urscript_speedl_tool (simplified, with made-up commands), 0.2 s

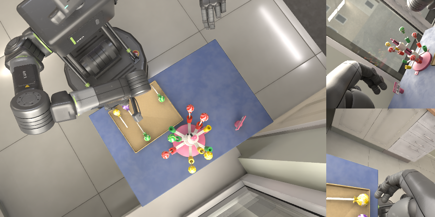R -178 1025 184, 5 100 0, -99 5 -16, 33, tips 15 23 124, 24 71 125, 6 71 125, -10 40 66, -22 39 59. L 146 838 429, 25 87 -42, 8 41 91, 33, tips 15 -23 124, 24 -71 126, 6 -71 125, -10 -40 66, -21 -39 60. Camera 1899, -1 99 16, 100 1 0

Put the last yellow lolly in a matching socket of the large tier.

right: speedl(in_tool([0.003, 0.013, 0.002, -0.07, -0.01, -0.70]), a=5)
right: rq_move(166)
right: set_thumb([0.000, 0.000, 0.000])
right: set_index([0.000, 0.000, 0.000])
right: set_middle([0.000, 0.000, 0.000])
right: set_ring([0.000, 0.000, 0.000])
right: set_little([0.000, 0.000, 0.000])
left: speedl(in_tool([0.000, 0.000, 0.000, 0.00, 0.00, 0.00]), a=5)
left: rq_move(166)
left: set_thumb([0.000, 0.000, 0.000])
left: set_index([0.000, 0.000, 0.000])
left: set_middle([0.000, 0.000, 0.000])
left: set_ring([0.000, 0.000, 0.000])
left: set_little([0.000, 0.000, 0.000])
